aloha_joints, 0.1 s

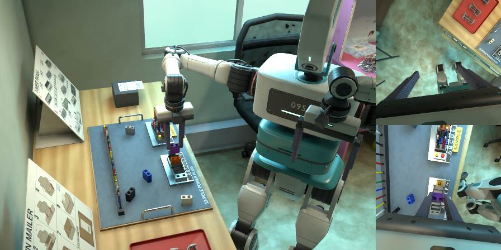R joints 111 103 -101 138 -86 100 -11, 257 -392 108, 0 0 -100, -72 69 0, 37. L joints 135 35 -98 106 -50 98 -109, 349 130 314, 0 0 -100, 0 -100 0, 128. Torso joints 312. Base. Camera 1253 233 1035, -71 -40 -58, -51 86 2
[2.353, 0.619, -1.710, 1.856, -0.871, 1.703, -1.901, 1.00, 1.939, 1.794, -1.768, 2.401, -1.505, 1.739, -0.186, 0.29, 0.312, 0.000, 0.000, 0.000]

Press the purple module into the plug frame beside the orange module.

[2.354, 0.618, -1.710, 1.856, -0.871, 1.702, -1.900, 1.00, 1.930, 1.796, -1.776, 2.402, -1.516, 1.727, -0.190, 0.22, 0.312, 0.000, 0.000, 0.000]
